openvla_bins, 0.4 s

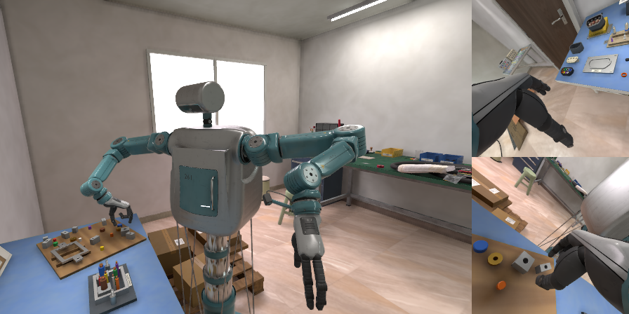R -547 314 1119, 2 98 19, 91 -9 41, 31, tips 15 15 124, 15 78 126, 7 44 74. L 148 265 497, 1 98 19, 0 -19 98, 96, tips 15 12 123, 21 -106 124, 4 -106 125. Base. Camera 606, -2 -98 -19

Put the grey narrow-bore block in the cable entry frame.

122 142 151 129 127 127 83 128 128 128 128 128 128 128 128 128 128 128 128 128 128 128 255 128 128 128 128 128 128 128 128 128 128 128 128
